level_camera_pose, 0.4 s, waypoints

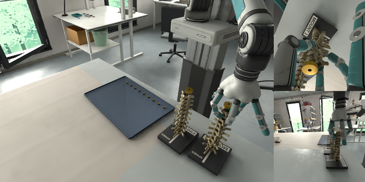R 294 408 420, 0 100 0, -90 0 -43, 40, tips 0 -29 146, 100 -33 140, 17 21 145, -15 23 146, -94 -31 143. Base. Camera 626, -1 59 81, 100 2 0
R573602355500600500410500457040t500500500i500500500m500500500r500500500l500500500 B500500500

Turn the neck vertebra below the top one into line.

R573602355500600500408500462025t500515493i501500500m491493496r504487495l504501502
